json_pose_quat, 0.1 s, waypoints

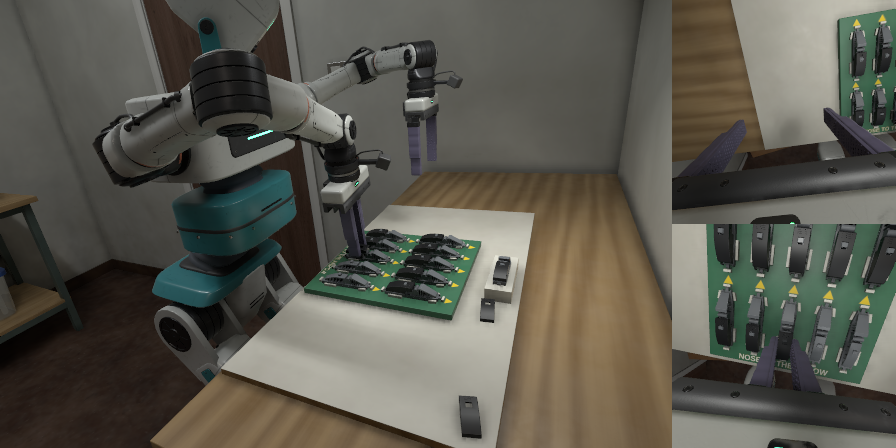R 332 18 55, 1 13 -99, -4 -99 -13, 21. L 412 306 165, 0 0 -100, -4 -100 0, 128. Base. Camera 667 -684 426, -44 82 -37, 89 43 -12
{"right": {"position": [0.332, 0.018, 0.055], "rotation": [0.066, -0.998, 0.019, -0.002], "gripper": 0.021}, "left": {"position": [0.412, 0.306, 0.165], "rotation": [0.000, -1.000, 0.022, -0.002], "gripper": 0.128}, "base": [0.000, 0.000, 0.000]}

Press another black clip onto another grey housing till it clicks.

{"right": {"position": [0.333, 0.019, 0.049], "rotation": [0.004, -1.000, 0.018, -0.001], "gripper": 0.000}, "left": {"position": [0.412, 0.305, 0.164], "rotation": [-0.004, -1.000, 0.021, -0.002]}}
